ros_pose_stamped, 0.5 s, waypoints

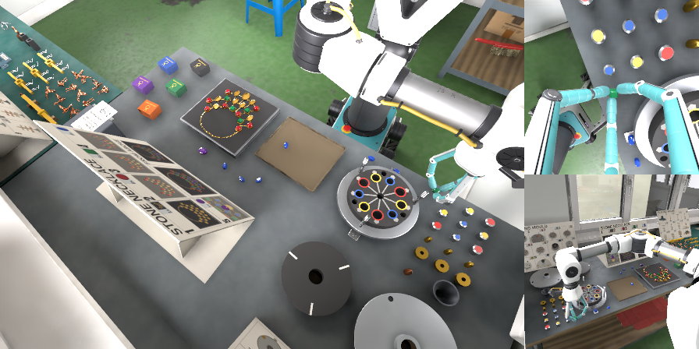R 454 259 23, 0 0 -100, 58 -82 0, 11, tips 0 -10 199, 14 7 200, -9 6 199. Base. Camera 898 60 668, -37 -29 -88, -51 86 -7
pose: {position: {x: 0.4545, y: 0.2588, z: 0.0229}, orientation: {x: 0.953, y: 0.302, z: -0.002, w: 0.001}}
gripper: {position: 0.0113}
thumb: {thumb_x: 0.0000, thumb_y: -0.0096, thumb_z: 0.1989}
index: {index_x: 0.0137, index_y: 0.0075, index_z: 0.1995}
middle: {middle_x: -0.0095, middle_y: 0.0055, middle_z: 0.1994}
base: {forward: 0.0000, left: 0.0000, turn_left: 0.000}

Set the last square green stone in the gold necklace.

pose: {position: {x: 0.4580, y: 0.1973, z: 0.0928}, orientation: {x: 0.944, y: 0.330, z: -0.002, w: 0.000}}
gripper: {position: 0.0000}
thumb: {thumb_x: 0.0000, thumb_y: -0.0073, thumb_z: 0.1980}
index: {index_x: 0.0086, index_y: 0.0045, index_z: 0.1976}
middle: {middle_x: -0.0044, middle_y: 0.0043, middle_z: 0.1981}
base: {forward: -0.0001, left: -0.0002, turn_left: 0.000}
